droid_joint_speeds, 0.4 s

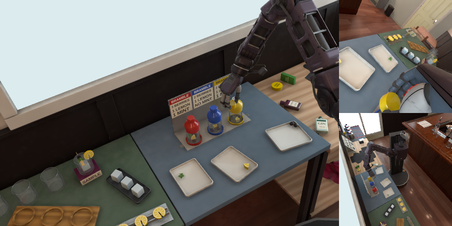R joints -5 136 -70 111 -133 -40 -136, 252 -478 169, 0 0 -100, 94 35 0, 25, tips 12 19 104, 20 57 105, 5 57 105, -8 35 47, -18 35 43. Torso joints 554. Base. Camera 627 408 966, -11 -76 -64, -95 27 -14

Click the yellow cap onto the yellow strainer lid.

[-0.03, -0.26, -0.36, -0.64, -0.14, -0.53, -0.01, 0.87, 0.000, 0.000, 0.000, 0.000, 0.000, 0.000, 0.000, 0.000, 0.000, 0.000, 0.000, 0.000, 0.000, 0.000, 0.000, -0.003, 0.000, 0.000, 0.000]
